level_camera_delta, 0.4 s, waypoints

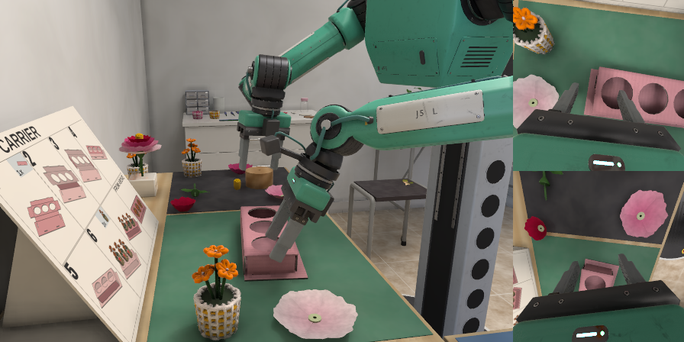R 5 229 892, -13 99 5, 91 10 41, 70. L 31 288 603, -46 88 -3, -6 1 100, 70. Base. Camera 346, 0 27 96, 100 0 0

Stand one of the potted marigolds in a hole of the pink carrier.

R450480610510454510500 L500430450501473500500 B500500500
